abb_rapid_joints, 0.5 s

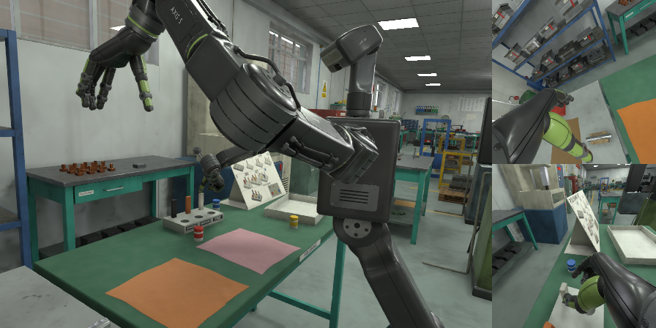R joints 85 32 -106 78 -135 99 -5, 613 -330 132, 58 -24 -78, -35 -94 3, 20, tips 15 22 124, 15 71 125, 6 44 74, -10 40 66, -21 39 59. L joints 123 66 -78 91 88 -98 25, 464 384 477, 0 0 -100, -100 0 0, 96, tips 15 12 123, 21 -106 124, 4 -106 125, -13 -107 122, -28 -104 102. Torso joints 459. Base. Camera 46 900 472, 30 -94 -16, -95 -31 5
T_ROB_R: MoveAbsJ [85.4,31.9,-106.1,77.9,-135.3,99.2,-5.4], vmax, fine, tool0;
T_ROB_R: g_MoveTo 20.1;
T_ROB_R: Set_thumb [14.7,22.4,124.5];
T_ROB_R: Set_index [15.2,71.1,125.1];
T_ROB_R: Set_middle [5.9,44.0,73.7];
T_ROB_R: Set_ring [-9.9,40.4,65.7];
T_ROB_R: Set_little [-21.1,39.1,59.3];
T_ROB_L: MoveAbsJ [122.7,66.0,-78.5,90.8,88.4,-97.6,24.7], vmax, fine, tool0;
T_ROB_L: g_MoveTo 96.0;
T_ROB_L: Set_thumb [15.1,12.0,123.1];
T_ROB_L: Set_index [21.1,-105.7,124.2];
T_ROB_L: Set_middle [4.0,-106.2,125.3];
T_ROB_L: Set_ring [-12.5,-106.9,121.5];
T_ROB_L: Set_little [-28.1,-104.4,102.2];
Set_torso [458.6];
Set_base [0.0,0.0,0.0];

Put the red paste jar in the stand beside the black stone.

T_ROB_R: MoveAbsJ [85.8,30.6,-108.7,89.6,-136.2,101.6,2.0], vmax, fine, tool0;
T_ROB_R: g_MoveTo 36.3;
T_ROB_R: Set_thumb [14.7,11.4,124.5];
T_ROB_R: Set_index [15.2,82.1,125.1];
T_ROB_R: Set_middle [5.8,44.0,73.8];
T_ROB_R: Set_ring [-9.9,40.4,65.8];
T_ROB_R: Set_little [-21.5,39.3,58.6];
T_ROB_L: MoveAbsJ [122.7,66.1,-78.4,90.9,88.4,-97.6,24.7], vmax, fine, tool0;
Set_base [0.2,0.0,0.0];
